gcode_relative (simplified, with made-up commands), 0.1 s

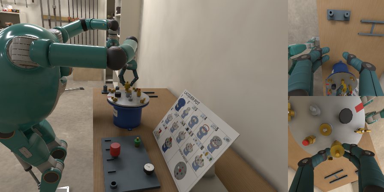R 499 -11 226, -1 2 -100, -88 48 2, 26, tips 0 -20 145, 12 23 146, -12 22 146. L 434 272 301, 1 0 -100, 100 0 1, 33, tips 0 26 146, 12 -24 147, -12 -25 147. Base. Camera 296 -1024 561, 27 89 -37, 96 -26 9

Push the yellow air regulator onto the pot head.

T1 G91 G1 X0.1 Y-0.1 Z-4.6 A0.0 B0.0 C0.0 S11.0
T2 G91 G1 X0.0 Y0.0 Z0.0 A0.0 B0.0 C0.0 S32.6
